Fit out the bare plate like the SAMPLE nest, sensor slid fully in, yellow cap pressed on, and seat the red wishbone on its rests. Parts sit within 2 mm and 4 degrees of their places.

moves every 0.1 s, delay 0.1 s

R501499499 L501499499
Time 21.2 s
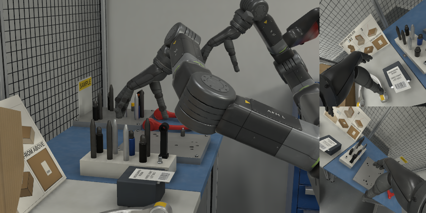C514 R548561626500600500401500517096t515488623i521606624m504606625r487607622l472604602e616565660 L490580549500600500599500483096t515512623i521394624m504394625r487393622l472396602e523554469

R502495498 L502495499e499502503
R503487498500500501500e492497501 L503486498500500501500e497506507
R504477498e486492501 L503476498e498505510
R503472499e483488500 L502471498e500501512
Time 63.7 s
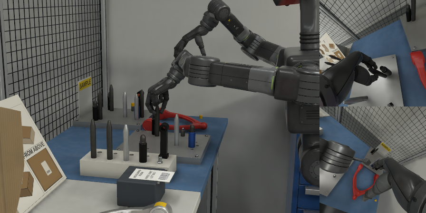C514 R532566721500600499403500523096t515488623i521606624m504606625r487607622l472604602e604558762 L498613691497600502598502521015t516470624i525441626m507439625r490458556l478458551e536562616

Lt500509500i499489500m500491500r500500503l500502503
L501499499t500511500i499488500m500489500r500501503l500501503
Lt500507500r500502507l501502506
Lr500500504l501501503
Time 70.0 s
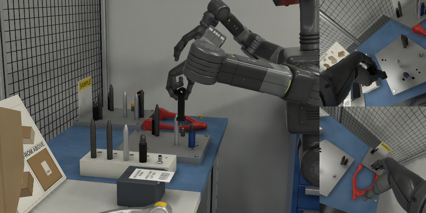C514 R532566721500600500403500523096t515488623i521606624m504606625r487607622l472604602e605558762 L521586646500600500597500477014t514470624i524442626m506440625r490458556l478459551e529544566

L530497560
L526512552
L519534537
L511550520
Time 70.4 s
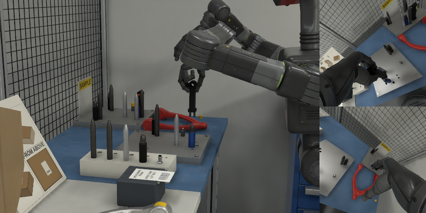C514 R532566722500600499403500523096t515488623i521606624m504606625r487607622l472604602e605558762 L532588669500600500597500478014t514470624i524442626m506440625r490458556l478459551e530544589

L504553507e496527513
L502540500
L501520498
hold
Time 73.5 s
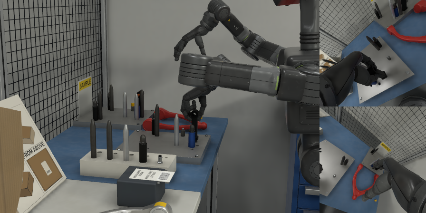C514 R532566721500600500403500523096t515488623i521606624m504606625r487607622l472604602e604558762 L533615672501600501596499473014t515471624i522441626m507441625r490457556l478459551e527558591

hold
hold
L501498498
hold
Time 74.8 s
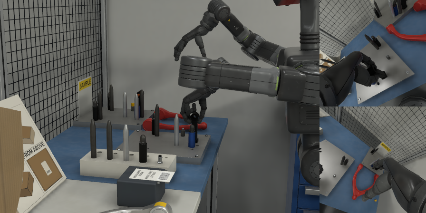C514 R532566721500600499403500523096t515488623i521606624m504606625r487607622l472604602e604558762 L533617672501600501596499473020t515473625i522438626m506439626r490457556l478459551e527559591

Lt500509499i501488499m500488499r500500503l500501504
Lt500506500m500490500r500501504l500501503
Li501494500r500502507l501501506
Lr500501504l501501504
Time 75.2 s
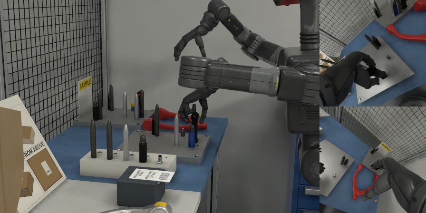C514 R532566721500600499403500523096t515488623i521606624m504606625r487607622l472604602e604558762 L533617672501600501596499473039t515481624i523427625m506427625r490458561l478460555e527559591

Lt500499500r499499503l501501504
L500496498r500500502l500500502
L499477497r500501503e501485497
L496457494500499500500l500500501e503472494
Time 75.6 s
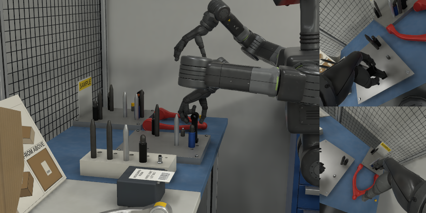C514 R532566721500600499403500523096t515488623i521606624m504606625r487607622l472604602e604558762 L532615672501600501596499473038t515480624i523427626m506427625r490459565l478461559e527557591

L485445484500495501500e503469485
L472450472500490500500e501476472
L459465461500486500500e499487463
L452481454500484500500e499495459
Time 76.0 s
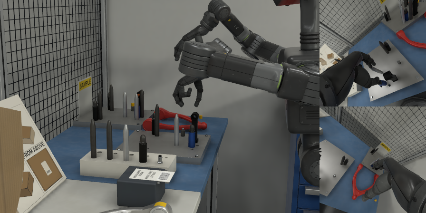C514 R532566721500600499403500523096t515488623i521606624m504606625r487607622l472604602e604558762 L523596663501600502599500484038t515480624i523427626m506427625r490460566l479461560e528548581

L448492450499483500500e500500460
L448495450499483500500e502500463
L448497450499483500500
L449497450500482501500
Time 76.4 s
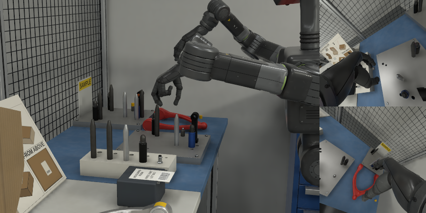C514 R532566721500600499403500523096t515488623i521606624m504606625r487607622l472604602e605557762 L503594644501600501600499507038t515480624i523427626m506427625r490460566l479461560e528548566

L448497450500482501500
L447496450500482501500
L447496449499482500500e504501481
L448497449499483500500e503500487
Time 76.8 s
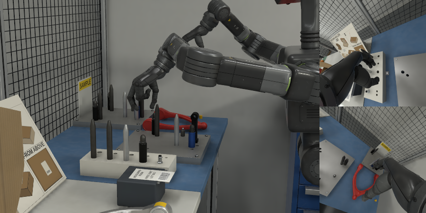C514 R532566721500600499403500523096t515488623i521606624m504606625r487607622l472604602e605558762 L482593625501600501595499531038t515480624i523427626m506427625r490460566l479461560e530550556

L448497450500483501500e502500491
L451499453500484501500
L462515463500487501500
L476529476500492501500
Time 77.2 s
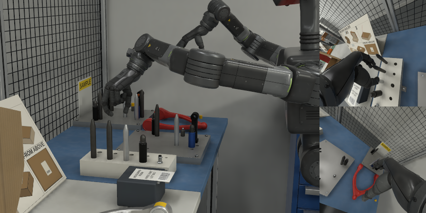C514 R532566721500600500403500523096t515488623i521606624m504606625r487607622l472604602e605558762 L464595607501600501587499550038t515480624i523427626m506427625r490460566l479461560e530551553

L489534489500496501500
L497527496
L501515500
hold
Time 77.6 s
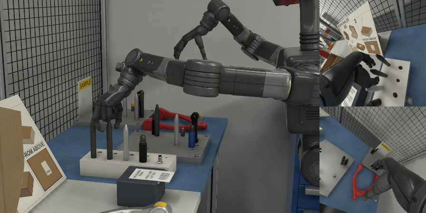C514 R532566721500600500403500523096t515488623i521606624m504606625r487607622l472604602e605558762 L461606604500600501585499553038t515480624i523427626m506427625r490460566l479461560e529557553

hold
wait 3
L502499500
hold
hold
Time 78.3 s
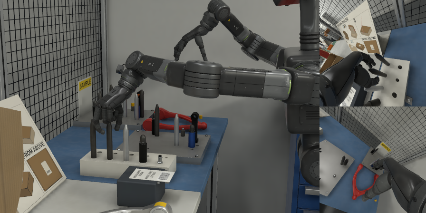C514 R532566721500600500403500523096t515488623i521606624m504606625r487607622l472604602e605558762 L461606605500600501585500553038t515480624i523427626m506427625r490460566l479461560e529557553

hold
Lt500498500i500503500m500503500
Lt500495500i500505500m500505500
Li500505500m500505500
Lt500496500i500506500m500505500
Lt500496500i500506500m500505500
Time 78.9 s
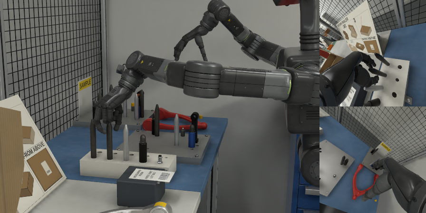C514 R532566721500600500403500523096t515488623i521606624m504606625r487607622l472604602e605558762 L461606605500600501585500553028t515475624i523432626m506433625r490460566l479461560e529557553

Li500506500m500505500
Lt500496500i500506500m500505500
Lt500496500i500506500m500505500
Lt500496500i500506500m500505500
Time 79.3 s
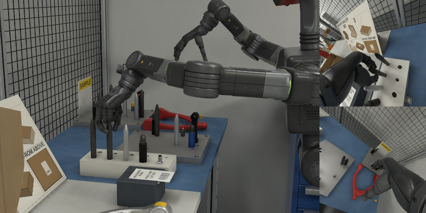C514 R532566721500600500403500523096t515488623i521606624m504606625r487607622l472604602e605558762 L461606605500600501585500553017t515471624i523440626m506439626r490460566l479461560e529557553

Lt500496500i500506500m500505500
Lt500501500i500501500m500506500
Lt500496499i500503499m500502499
Lt501489497i499505498m500503498r500500498l500500498
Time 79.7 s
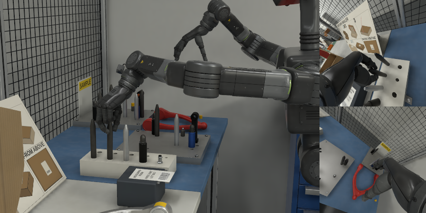C514 R532566721500600500403500523096t515488623i521606624m504606625r487607622l472604602e605558762 L461606605500600501585500553013t515471625i524443626m507443626r490460566l479461560e529557553

Lt501486496i499506497m499503497r500500497l501500497
L501497500i499506498
L501490500i499507498m499506498r500500497l501499497
L501480500m500506498r500500497
